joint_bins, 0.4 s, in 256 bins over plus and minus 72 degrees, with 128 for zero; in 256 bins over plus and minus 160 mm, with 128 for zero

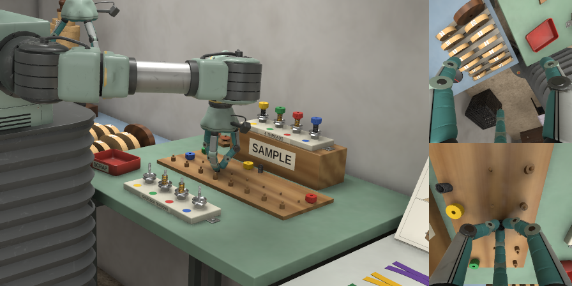R joints 87 31 -95 90 -124 100 59, 539 -156 32, 0 0 -100, -87 50 0, 7, tips 0 -11 146, 12 6 146, -10 5 146. L joints 121 51 -94 120 -104 120 -60, 382 232 260, 0 0 -100, 0 -100 0, 142, tips 0 82 147, 71 -41 147, -71 -41 147. Torso joints 299. Base. Camera -494 -1268 559, 64 70 -30, 75 -66 4

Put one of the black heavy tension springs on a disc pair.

133 129 129 130 130 132 128 0 128 128 128 128 128 128 128 129 129 128 128 128 128 128 128 128 255 128 128 128 128 128 128 128 128 128 128 128 128 128
